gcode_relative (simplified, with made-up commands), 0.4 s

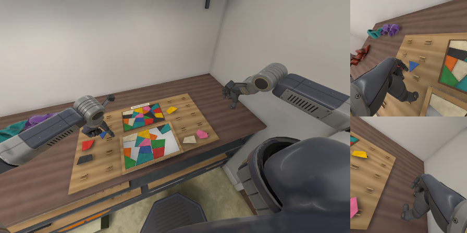R 431 -419 1011, 0 1 -100, 98 -20 0, 32, tips 15 14 109, 16 79 109, 6 44 74, -10 40 66, -22 39 60. L 521 195 915, -9 -14 -99, -62 -77 16, 46, tips 16 -4 124, 15 -87 123, 6 -44 74, -10 -40 66, -22 -39 60. Base. Camera 107 -28 1416, 61 -22 -76, -34 -94 0

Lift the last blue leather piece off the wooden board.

T1 G91 G1 X-0.3 Y0.0 Z0.1 A0.0 B0.0 C0.0 S32.2
T2 G91 G1 X15.7 Y9.4 Z-2.6 A0.9 B-3.9 C-26.3 S34.3
T2 M100 (thumb) -0.8 -6.1 -8.2
T2 M100 (index) 0.0 3.2 -3.8
